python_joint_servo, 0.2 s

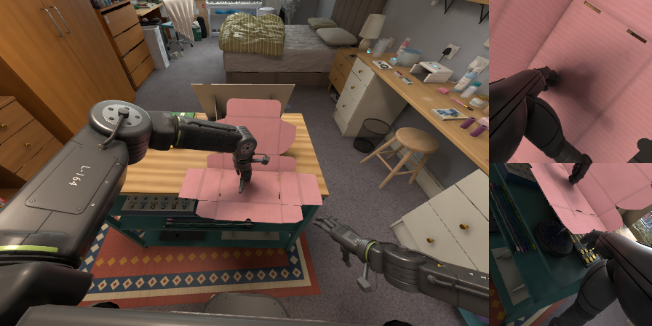R joints -10 86 -44 132 -8 -22 68, 321 -258 806, 12 7 -99, 83 54 14, 81, tips 13 -31 89, 18 110 90, 3 111 90, -10 111 88, -26 105 69. L joints 91 12 -120 77 100 -63 52, 484 22 851, -62 12 -78, -77 14 63, 81, tips 13 31 89, 18 -110 90, 4 -111 91, -11 -111 88, -26 -105 70. Torso joints 734. Base. Camera 132 2 1401, 65 3 -76, 5 -100 0
right.servo_j([-0.175, 1.501, -0.774, 2.299, -0.145, -0.390, 1.192])
right.gripper.move(0.081)
right.move_thumb(0.013, -0.031, 0.089)
right.move_index(0.018, 0.110, 0.090)
right.move_middle(0.003, 0.111, 0.090)
right.move_ring(-0.010, 0.111, 0.088)
right.move_little(-0.026, 0.105, 0.069)
left.servo_j([1.592, 0.201, -2.090, 1.351, 1.741, -1.093, 0.907])
left.gripper.move(0.081)
left.move_thumb(0.013, 0.031, 0.089)
left.move_index(0.018, -0.110, 0.090)
left.move_middle(0.004, -0.111, 0.091)
left.move_ring(-0.011, -0.111, 0.088)
left.move_little(-0.026, -0.105, 0.070)
torso.move(0.734)
base.move(0.000, 0.000, 0.000)

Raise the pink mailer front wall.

right.servo_j([-0.349, 1.213, -0.775, 2.243, -0.641, -0.541, 1.428])
right.move_thumb(0.013, -0.032, 0.089)
right.move_index(0.018, 0.111, 0.090)
right.move_middle(0.003, 0.110, 0.090)
right.move_ring(-0.011, 0.111, 0.088)
left.servo_j([1.557, 0.186, -2.101, 1.311, 1.735, -1.074, 0.889])
left.move_index(0.018, -0.110, 0.089)
left.move_ring(-0.010, -0.111, 0.088)
left.move_little(-0.025, -0.105, 0.070)
